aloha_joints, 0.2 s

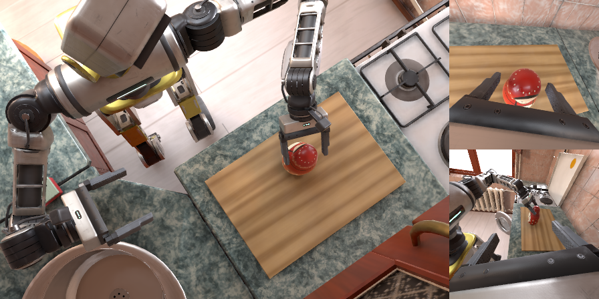R joints 60 36 -12 118 -65 86 -32, 342 -85 350, -1 93 -37, 93 14 33, 110. L joints 112 95 -109 134 -114 50 34, 432 317 149, 73 -18 -66, -24 -97 0, 94. Torso joints 429. Base. Camera 433 79 1065, -12 6 -99, 47 88 0
[1.951, 1.666, -1.897, 2.340, -1.992, 0.874, 0.588, 0.85, 1.048, 0.624, -0.212, 2.065, -1.138, 1.500, -0.560, 1.00, 0.429, 0.000, 0.000, 0.000]

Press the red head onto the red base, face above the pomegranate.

[2.015, 1.684, -1.848, 2.327, -1.877, 0.948, 0.515, 0.85, 1.052, 0.624, -0.213, 2.063, -1.137, 1.501, -0.559, 1.00, 0.428, 0.000, 0.000, 0.000]
